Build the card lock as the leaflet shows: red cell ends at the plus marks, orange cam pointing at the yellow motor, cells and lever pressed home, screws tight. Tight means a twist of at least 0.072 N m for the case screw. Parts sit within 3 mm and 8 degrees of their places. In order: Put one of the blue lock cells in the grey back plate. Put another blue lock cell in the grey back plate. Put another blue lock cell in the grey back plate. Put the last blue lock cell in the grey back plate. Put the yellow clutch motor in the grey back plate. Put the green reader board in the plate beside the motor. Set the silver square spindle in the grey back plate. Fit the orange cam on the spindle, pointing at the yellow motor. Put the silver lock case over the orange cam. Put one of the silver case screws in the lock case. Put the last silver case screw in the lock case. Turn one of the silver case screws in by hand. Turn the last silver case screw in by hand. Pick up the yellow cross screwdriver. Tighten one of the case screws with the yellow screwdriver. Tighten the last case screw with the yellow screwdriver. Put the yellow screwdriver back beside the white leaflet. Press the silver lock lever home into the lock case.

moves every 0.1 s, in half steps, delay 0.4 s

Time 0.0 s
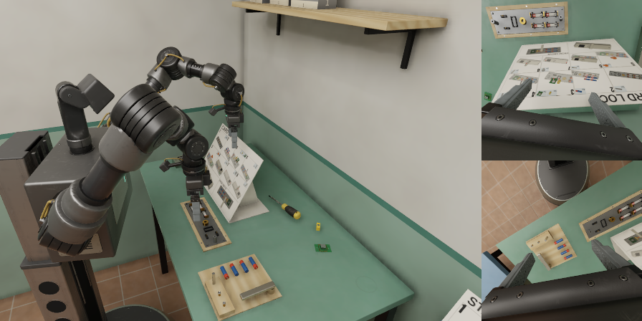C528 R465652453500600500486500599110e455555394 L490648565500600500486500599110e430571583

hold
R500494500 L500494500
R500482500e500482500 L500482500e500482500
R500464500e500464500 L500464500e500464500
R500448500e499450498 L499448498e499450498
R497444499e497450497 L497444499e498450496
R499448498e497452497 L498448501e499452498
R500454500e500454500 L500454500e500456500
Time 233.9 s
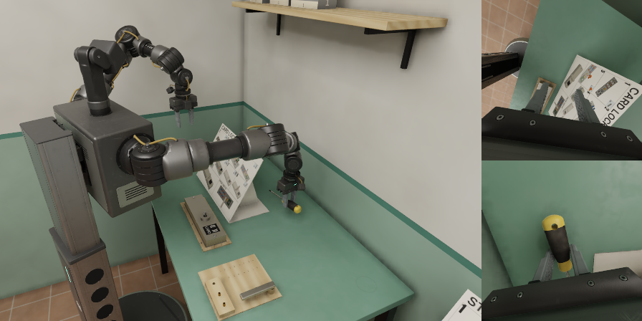C528 R551709536500600500416500445031e524610488 L437639587500600500580500560050e382555613

R500512496
R500524496
R500532500
R500530500
R500522500e499526503
R500510500
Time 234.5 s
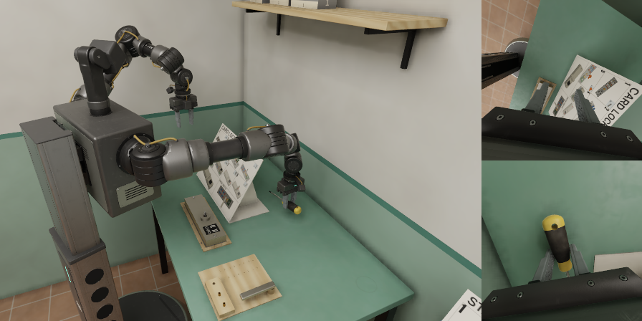C528 R551710535500600500416500445031e524611487 L437639587500600500580500560050e382555613

R497506499
hold
hold
hold
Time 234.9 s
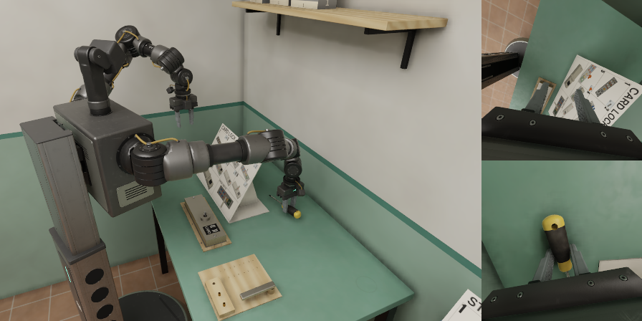C528 R551716535500600500416500445031e523616488 L437639587500600500580500560050e382554613

R500500500500498500515
hold
hold
hold
hold
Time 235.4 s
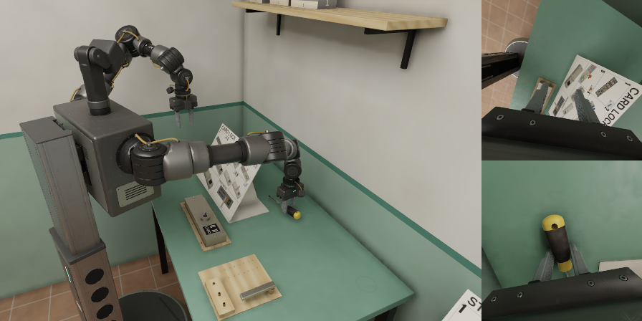C528 R551716535500600500417500445031e523617488 L437639587500600500580500560050e382554613

hold
R500490500
R500474500
R500446500
R500424500
R500420500
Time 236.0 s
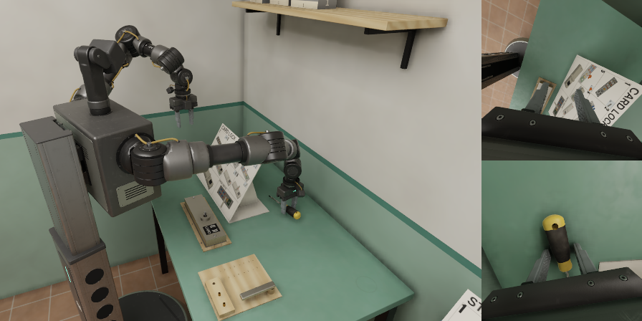C528 R551716535500600500417500444046e523617488 L437639587500600500580500560050e382554613

R499434498
R497458499
R500476500
hold
